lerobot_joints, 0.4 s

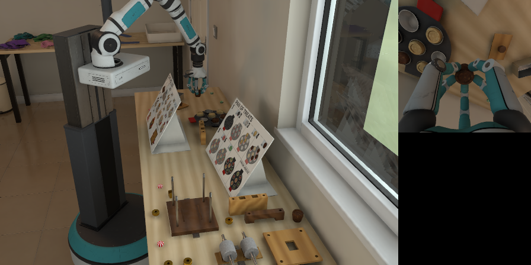R joints -59 45 103 1 32 -48, 329 451 984, -1 0 -100, -29 96 0, 35, tips 0 -25 147, 24 -8 146, 15 20 147, -15 21 147, -24 -8 146. Torso joints 872. Base. Camera 1236 -1414 1773, -39 80 -46, 90 43 0
{"j1.pos": -59.0, "j2.pos": 45.2, "j3.pos": 103.2, "j4.pos": 0.6, "j5.pos": 31.6, "j6.pos": -48.4, "grip.pos": 22, "thumb_x.pos": 0.0, "thumb_y.pos": -25.5, "thumb_z.pos": 146.7, "index_x.pos": 24.3, "index_y.pos": -8.0, "index_z.pos": 146.4, "middle_x.pos": 15.1, "middle_y.pos": 20.4, "middle_z.pos": 146.6, "ring_x.pos": -14.9, "ring_y.pos": 20.6, "ring_z.pos": 146.6, "little_x.pos": -24.4, "little_y.pos": -7.8, "little_z.pos": 146.4, "t1.pos": 872.4, "forward.pos": 0.0, "left.pos": 0.0, "turn_left.pos": 0.0}

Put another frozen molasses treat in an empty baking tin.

{"j1.pos": -50.9, "j2.pos": 51.7, "j3.pos": 96.7, "j4.pos": 0.0, "j5.pos": 31.5, "j6.pos": -55.9, "grip.pos": 13, "thumb_x.pos": 0.0, "thumb_y.pos": -19.4, "thumb_z.pos": 143.8, "index_x.pos": 17.5, "index_y.pos": -5.8, "index_z.pos": 143.5, "middle_x.pos": 9.6, "middle_y.pos": 13.2, "middle_z.pos": 142.7, "ring_x.pos": -9.7, "ring_y.pos": 13.5, "ring_z.pos": 142.8, "little_x.pos": -17.4, "little_y.pos": -5.8, "little_z.pos": 143.4, "t1.pos": 872.5, "forward.pos": -0.2, "left.pos": 0.1, "turn_left.pos": 0.0}
